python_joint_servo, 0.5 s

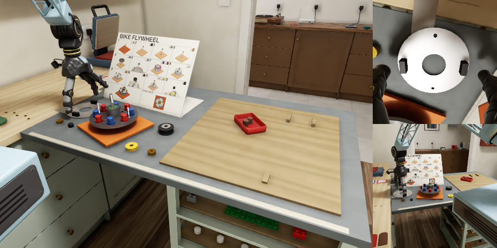R joints -25 52 -5 85 6 42 19, 779 277 53, 2 0 -100, 100 -3 2, 152, tips 0 -89 176, 30 124 157, 0 87 178, -30 125 157. Torso joints 549. Camera -69 -413 474, 84 25 -48, 28 -96 -2
arm.servo_j([-0.432, 0.916, -0.095, 1.484, 0.102, 0.729, 0.328])
arm.gripper.move(0.152)
arm.move_thumb(0.000, -0.089, 0.176)
arm.move_index(0.030, 0.124, 0.157)
arm.move_middle(0.000, 0.087, 0.178)
arm.move_ring(-0.030, 0.125, 0.157)
torso.move(0.549)

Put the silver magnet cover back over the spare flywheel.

arm.servo_j([-0.429, 0.941, -0.092, 1.481, 0.104, 0.706, 0.326])
arm.move_index(0.030, 0.124, 0.158)
arm.move_middle(0.000, 0.086, 0.178)
arm.move_ring(-0.030, 0.124, 0.158)
